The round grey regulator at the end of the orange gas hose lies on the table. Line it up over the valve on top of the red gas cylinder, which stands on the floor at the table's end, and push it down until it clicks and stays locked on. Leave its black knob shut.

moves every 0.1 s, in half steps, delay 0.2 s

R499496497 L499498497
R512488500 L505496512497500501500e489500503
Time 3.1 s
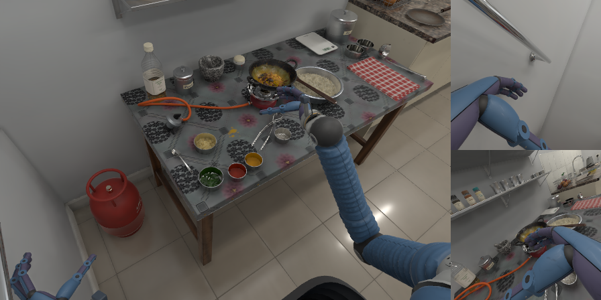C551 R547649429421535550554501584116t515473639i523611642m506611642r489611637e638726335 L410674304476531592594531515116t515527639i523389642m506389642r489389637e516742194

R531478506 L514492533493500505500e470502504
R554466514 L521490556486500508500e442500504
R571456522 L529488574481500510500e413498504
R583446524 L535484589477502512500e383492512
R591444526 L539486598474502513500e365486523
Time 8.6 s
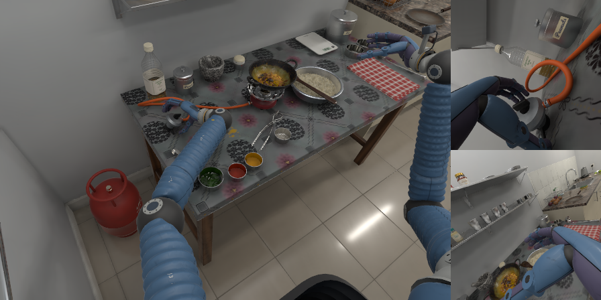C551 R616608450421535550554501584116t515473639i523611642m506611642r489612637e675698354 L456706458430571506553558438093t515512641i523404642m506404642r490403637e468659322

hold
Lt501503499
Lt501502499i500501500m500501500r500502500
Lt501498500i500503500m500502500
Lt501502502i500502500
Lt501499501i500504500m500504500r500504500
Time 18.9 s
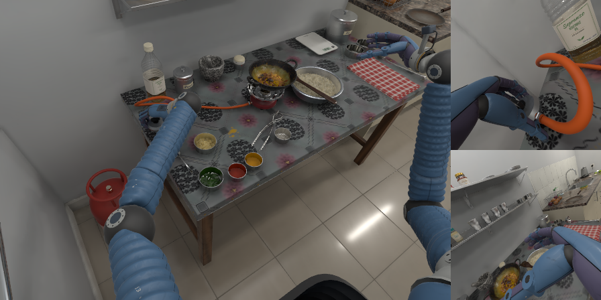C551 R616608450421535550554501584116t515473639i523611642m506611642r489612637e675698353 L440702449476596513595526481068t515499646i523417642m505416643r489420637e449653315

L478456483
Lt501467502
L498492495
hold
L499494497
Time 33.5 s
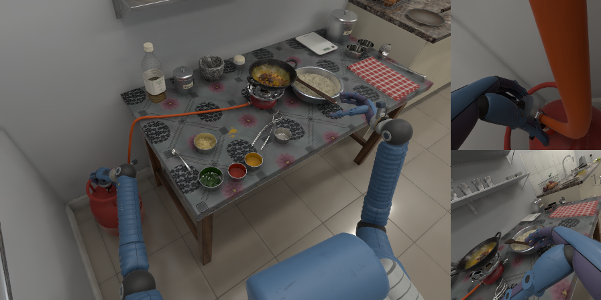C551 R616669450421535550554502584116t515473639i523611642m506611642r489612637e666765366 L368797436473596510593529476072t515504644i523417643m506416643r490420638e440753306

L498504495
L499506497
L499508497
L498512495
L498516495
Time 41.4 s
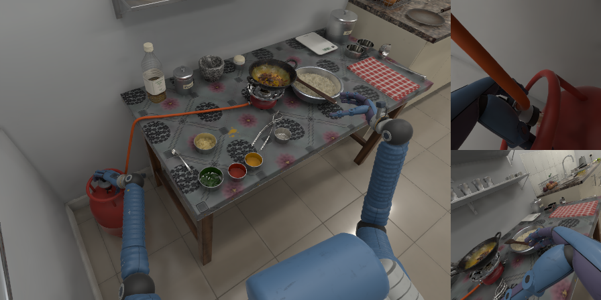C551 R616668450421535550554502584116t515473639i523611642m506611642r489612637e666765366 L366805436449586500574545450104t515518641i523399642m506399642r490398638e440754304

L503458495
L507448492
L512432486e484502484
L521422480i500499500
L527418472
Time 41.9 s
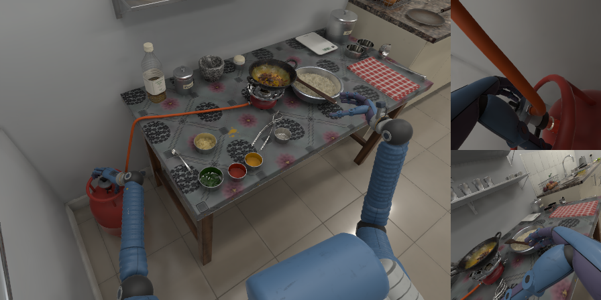C551 R616668450421535550554502584116t515473639i523611642m506611642r489612637e666765366 L367796436449586501574545450105t515519641i523399642m506399642r490397638e437756300

L530424467
L529430466
L527436469
L521450475
L513466482
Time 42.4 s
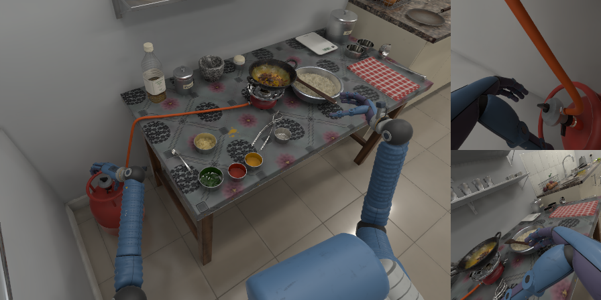C551 R616668450421535550554502584116t515473639i523611642m506611642r489612637e666765365 L375777428449586501574545450106t515519641i523398642m506399642r490397638e433760293

L508480491e494496499
L503490495e496494502
hold
hold
hold
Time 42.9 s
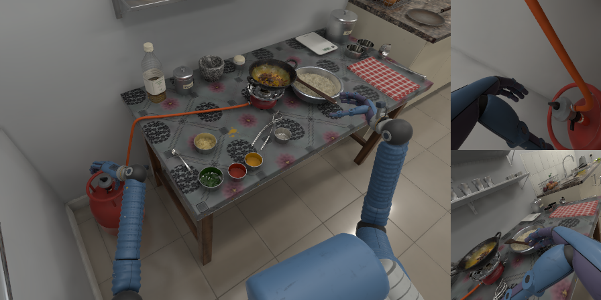C551 R616668450421535550554502584116t515473639i523611642m506611642r489612637e665765365 L377771425449586501574545450106t515519641i523398642m506399642r490397638e432760291

hold
hold
L500496500
hold
hold
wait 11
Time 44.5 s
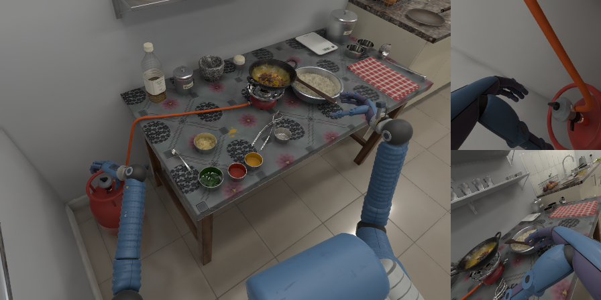C551 R616668450421535550554502584116t515473639i523611642m506611642r489612637e665765365 L377771425449586500574545450106t515519641i523398642m506399642r490397638e432760291

hold
hold
hold
hold
hold
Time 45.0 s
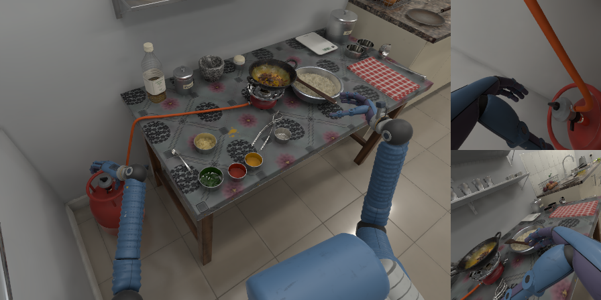C551 R616668450421535550554502584116t515473639i523611642m506611642r489612637e665765365 L377771425449586500574545450106t515519641i523398642m506399642r490397638e432760291

done
